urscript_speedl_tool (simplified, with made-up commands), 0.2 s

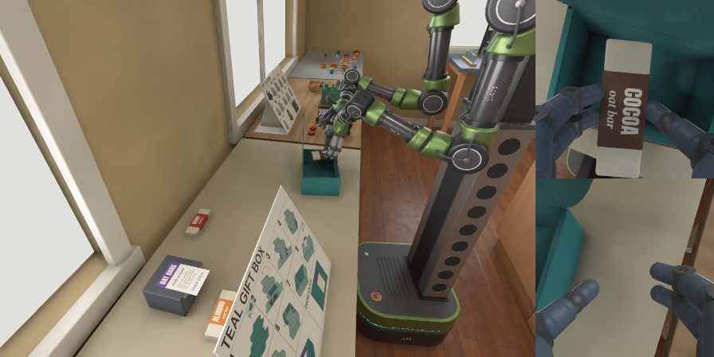R 248 570 1230, -56 82 -9, -16 0 99, 46, tips 0 -32 146, 12 31 146, -12 31 147. L 218 560 993, -31 95 -2, -7 0 100, 35, tips 0 25 145, 12 -27 147, -12 -27 146. Base. Camera 1554, -2 57 82, 100 3 0

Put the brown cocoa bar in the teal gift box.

right: speedl(in_tool([0.000, 0.002, 0.001, 0.00, 0.00, 0.00]), a=5)
right: rq_move(162)
right: set_thumb([0.000, 0.000, 0.000])
right: set_index([0.000, 0.000, 0.000])
right: set_middle([0.000, 0.000, 0.000])
left: speedl(in_tool([-0.003, 0.145, 0.039, -0.12, 0.00, 0.33]), a=5)
left: rq_move(214)
left: set_thumb([0.000, 0.000, 0.000])
left: set_index([0.000, 0.000, 0.000])
left: set_middle([0.000, 0.000, 0.000])
set_base([0.000, 0.000, 0.00])
